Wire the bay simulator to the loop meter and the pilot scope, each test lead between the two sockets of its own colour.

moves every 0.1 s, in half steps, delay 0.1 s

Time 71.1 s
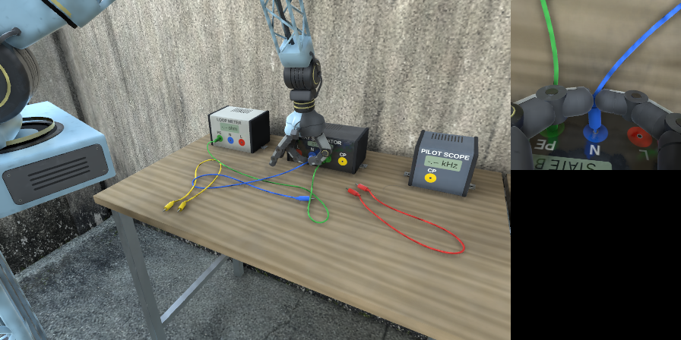C528 R533618475508600503413505549001t500485658i530608669m500509660r470608670e486455421

R497498507500492500500m500495497
R496498505500492500500m500495497
R496500505500492500500
R498500504500494500500
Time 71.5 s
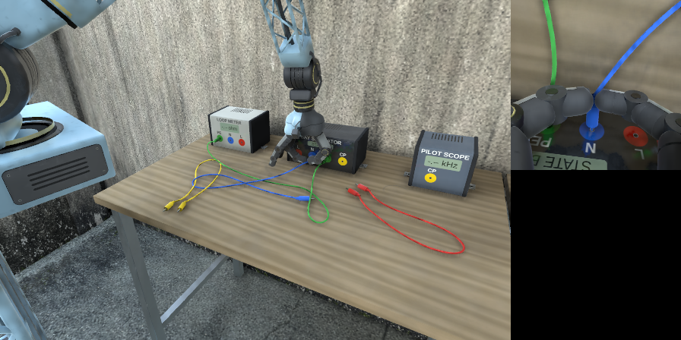C528 R532618476507600503411505545001t500485658i530607670m500509660r470607670e486455421

R498500504500496500500
hold
Ri500501500r500501500
R501498504
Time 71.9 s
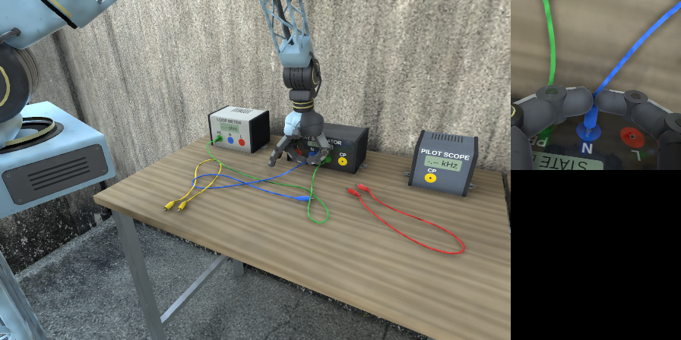C528 R532618476507600503410505542001t500485658i530607670m500509660r470607670e486455420

hold
Ri500503498r500503498
R501496509i500505496r500505496
R502496513i500507495r500506495
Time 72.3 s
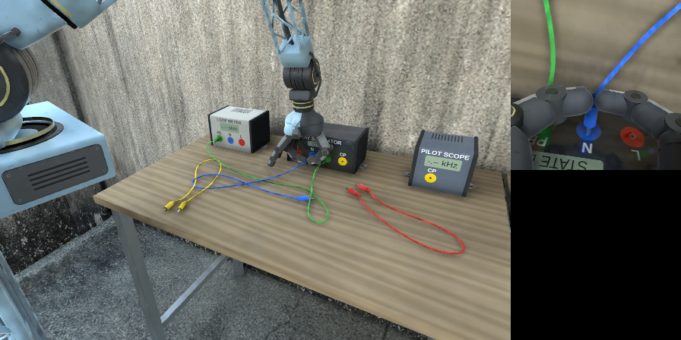C528 R532618476507600503410505542001t500485658i530610669m500509660r470610669e486455420

R502496516r500506496
R500496514i500504497
R503496515r500503498
R506496515i500502499
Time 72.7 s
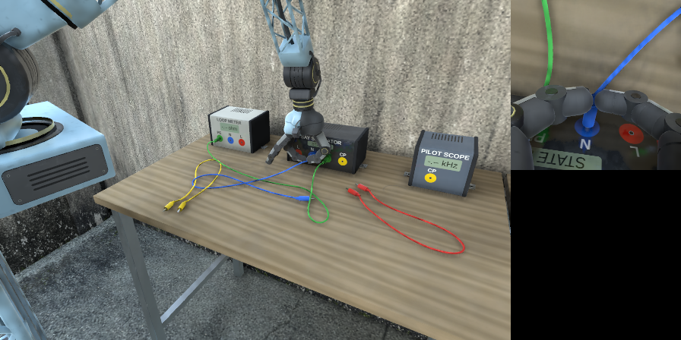C528 R532618477507600503410505543001t500485658i530616664m500509660r470617664e486455421

R508496519t500504498
R510496520
R508496521
Ri500500499
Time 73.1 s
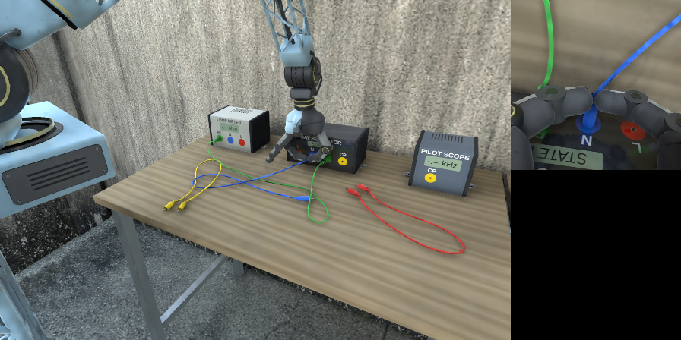C528 R533618478507600503410505543001t500485659i530618663m500509660r470617663e487456422

R506496518i500501499
Ri500500499
hold
Rt500505497i500499501m500494497
R505498514i500499501m500493497r500499501
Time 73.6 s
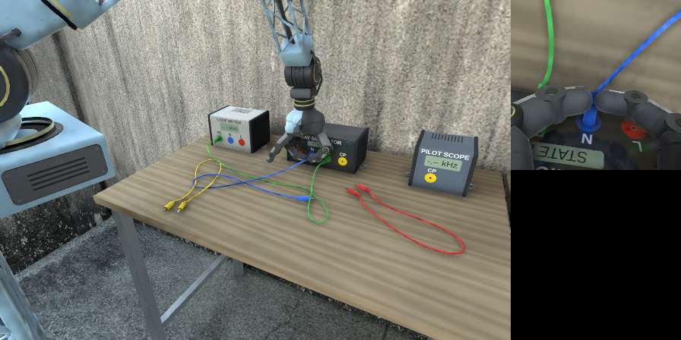C528 R533618479507600503410505543001t500484659i530617663m500509660r470617663e487456422

R501498509t500506496i500498502m500492496r500498502
R500500503i500496503r500496503
R498500501500498500500t500507496i500495504m500491495r500495503
R497500500i500493505m500490495r500495503
R497500500t500508495i500492505r500493505
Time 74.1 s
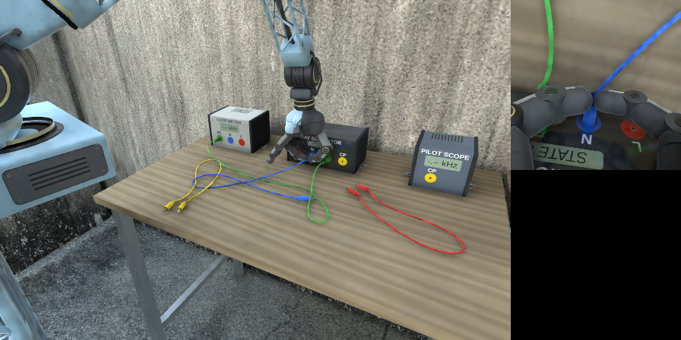C528 R533618478507600503409505542001t500484659i530613666m500508660r470612666e487456421

Ri500493505m500489494r500492505
R500500503i500492504m500490495r500492505
R501500504i500493504m500491495r500494504
R502500503t500505497i500501499m500496497r500502499
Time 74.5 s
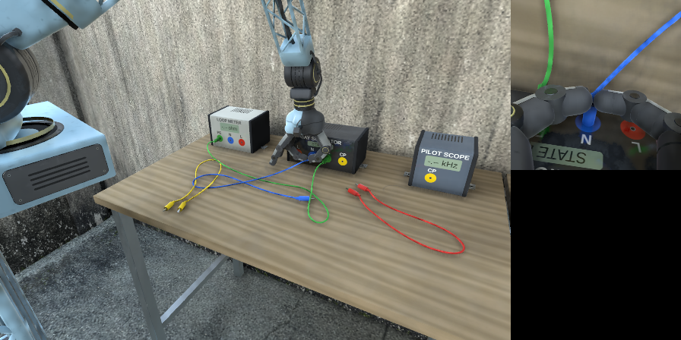C528 R533618478507600503409505542001t500484659i530603672m500508660r470604672e487456421

R503502500t500499498i500515490m500504499r500514491
Rt500494499i500516489m500510500r500515489
Rt500493500i500516489m500511501r500514490
Rt500493500i500511492m500510501r500511491
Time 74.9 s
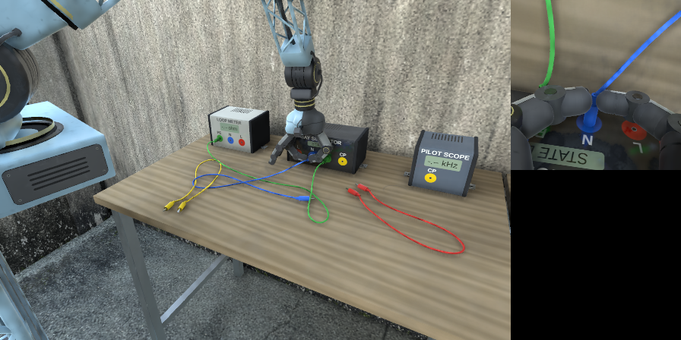C528 R533618479507600503409505542009t500482657i530615664m500514659r470616664e487456421

Ri500507494m500504501
Rt500496500
R499492496m500499500
R496476491t500497502i500504496r500502498
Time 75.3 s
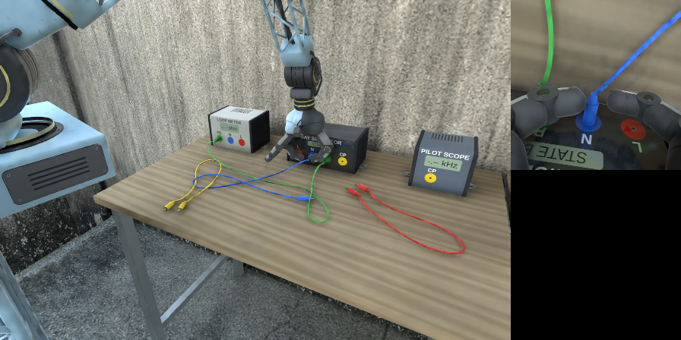C528 R533618479507600503409505542019t500478657i530622659m500520660r470623658e487456422

R489458481500502500500t500499501
R481442467500504500500t500501501i500505496
R476448453500520503500t500502500i500505496
R480464441501544504500i500503497
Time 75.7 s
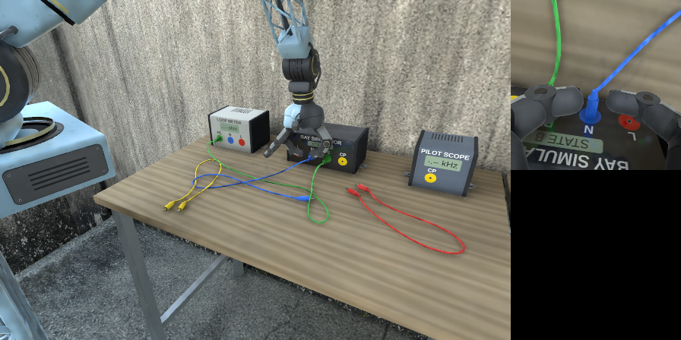C528 R531611475508600503410506543020t500476658i530622660m500520660r470623659e483449418

R484486433499562506500
R487498433500570507500i500501499
R488504435500574507500i500503497
R489504434502574506500
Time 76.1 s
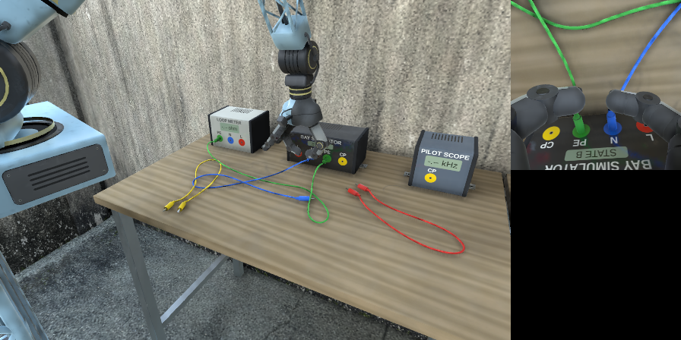C528 R527606463505600501432503573019t500478658i530622659m500520660r470623659e478442414

R488506435502574506500
R486504436503572505500
R489504437502572503500
R488504435502572503500
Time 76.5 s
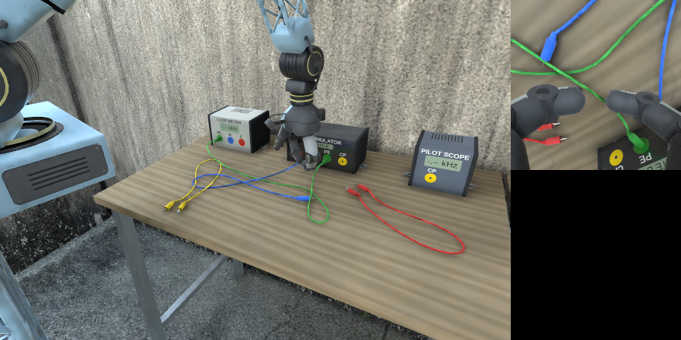C528 R525607449502600501477499597019t500478658i530622659m500520660r470623659e476439412

R487514438504570502500
R490528441504564502500
R493540456504546502500
R496546481501524502500
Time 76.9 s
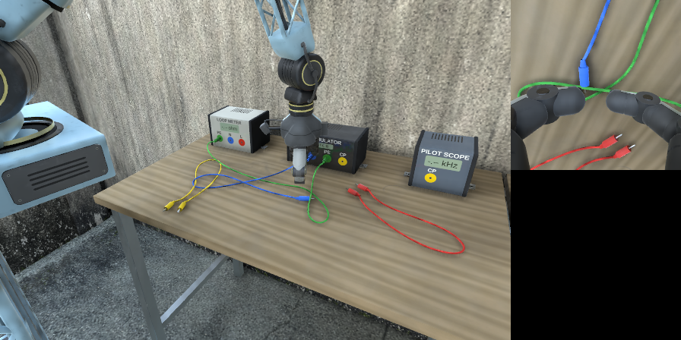C528 R523610437502600503526497596019t500478658i530622659m500520660r470623659e476438410

R498538494
hold
R500504500
hold
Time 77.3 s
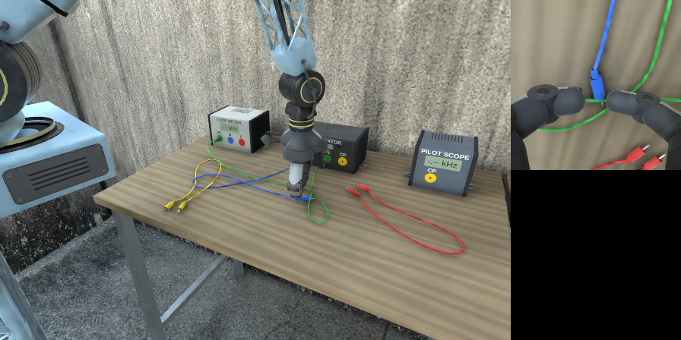C528 R522617434501600503537496593019t500478658i530622659m500520660r470623659e480442410

hold
R495510503500488500500
R489518505502476499500
R487528507502470499500
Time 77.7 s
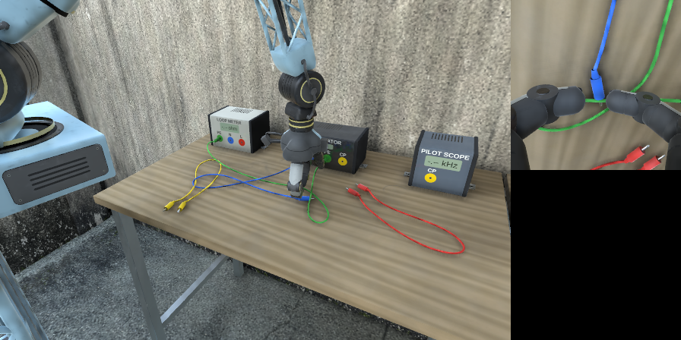C528 R521618435501600504531496595019t500478658i530622659m500520660r470623659e481443410

R487528507500470500500
R489528505500478500500
R495524503500488500500
R497522500
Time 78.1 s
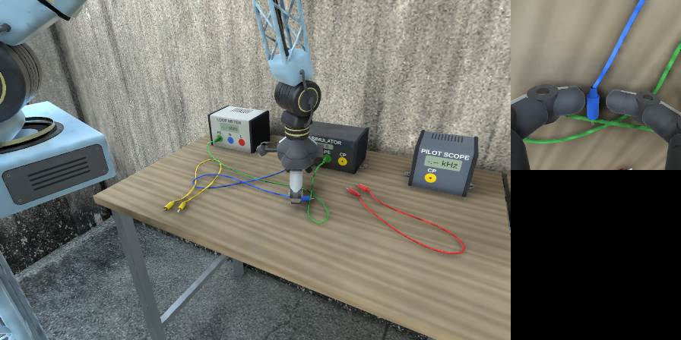C528 R519624436501600504514496599019t500478658i530622659m500520660r470623659e485447410

R500518500
R500512500
Rt500501501i500502498m500498500r500502498
Rt500503501m500495500
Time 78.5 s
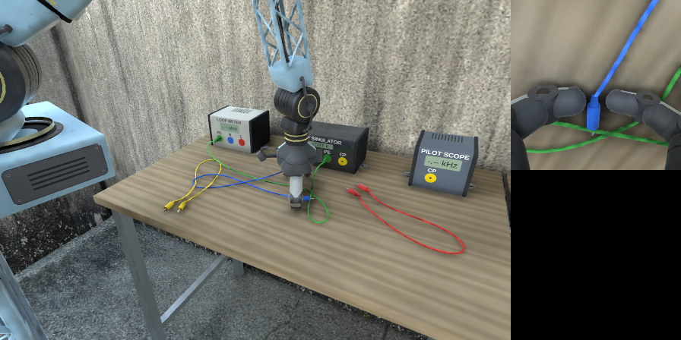C528 R519626436501600504513496599018t500479657i530622659m500520660r470623659e486449411

hold
Rt500503501m500495500
Rt500503501m500495500
Rm500495500
